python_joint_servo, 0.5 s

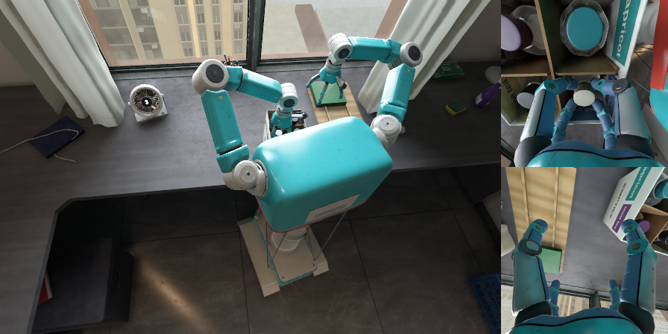R joints 95 66 -56 123 116 -102 37, 340 -202 1077, 0 -1 -100, 70 72 -1, 126, tips 0 -71 123, 71 0 123, 0 71 123, -71 0 123. L joints 123 34 -91 123 -65 65 -47, 264 25 978, -1 2 -100, -89 -46 0, 34, tips 0 23 123, 22 0 123, 0 -25 123, -26 0 123. Torso joints 395. Base. Camera -351 424 1930, 46 -21 -87, -35 -94 4
right.servo_j([1.664, 1.149, -0.981, 2.145, 2.021, -1.778, 0.641])
right.gripper.move(0.126)
right.move_thumb(0.000, -0.071, 0.123)
right.move_index(0.071, 0.000, 0.123)
right.move_middle(0.000, 0.071, 0.123)
right.move_ring(-0.071, 0.000, 0.123)
left.servo_j([2.142, 0.588, -1.590, 2.145, -1.129, 1.143, -0.821])
left.gripper.move(0.034)
left.move_thumb(0.000, 0.023, 0.123)
left.move_index(0.022, 0.000, 0.123)
left.move_middle(0.000, -0.025, 0.123)
left.move_ring(-0.026, 0.000, 0.123)
torso.move(0.395)
base.move(0.000, 0.000, 0.000)

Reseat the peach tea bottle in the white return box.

right.move_index(0.072, 0.000, 0.122)
left.servo_j([2.151, 0.599, -1.573, 2.140, -1.107, 1.161, -0.831])
left.gripper.move(0.036)
left.move_thumb(0.000, 0.025, 0.123)
left.move_index(0.024, 0.000, 0.123)
left.move_ring(-0.025, 0.000, 0.123)
